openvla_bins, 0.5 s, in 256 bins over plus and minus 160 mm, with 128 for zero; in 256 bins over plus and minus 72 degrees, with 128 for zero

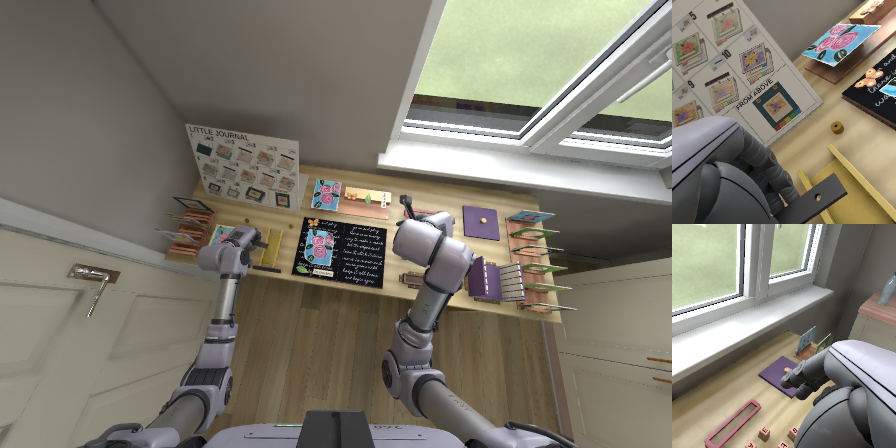R 234 -10 618, -8 -6 100, 98 -16 7, 96, tips 15 -12 123, 26 105 124, 5 106 125, -16 106 122, -40 102 103. L -310 73 866, 1 34 94, -23 92 -33, 15, tips 15 -31 124, 22 -61 126, 5 -61 125, -11 -40 60, -27 -38 55. Base. Camera 1722, 0 -37 -93

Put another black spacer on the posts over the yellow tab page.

128 128 128 128 128 128 255 128 128 128 128 128 128 128 128 128 128 128 128 128 128 128 52 78 139 128 127 125 1 128 128 128 128 128 128 128 128 128 128 127 126 128 127 126 128 128 128
